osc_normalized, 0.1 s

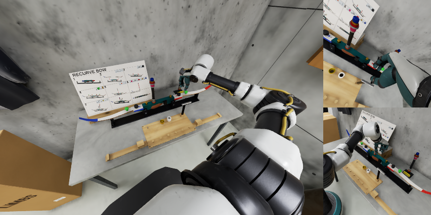R 458 -503 324, -1 1 -100, 97 -22 -1, 26, tips 14 26 125, 24 67 125, 6 67 125, -10 40 66, -21 39 59. Base. Head -34 47. Camera 57 -51 756, 56 -38 -73, -57 -82 0

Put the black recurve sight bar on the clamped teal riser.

[-0.009, -0.044, -0.123, 0.005, 0.001, -0.003, 0.46, 0.000, 0.000, 0.000, 0.000, 0.000, 0.000, 0.000, 0.000, 0.000, 0.000, 0.000, 0.000, 0.000, 0.000, 0.000, 0.000, 0.000, 0.000, 0.000, 0.000]
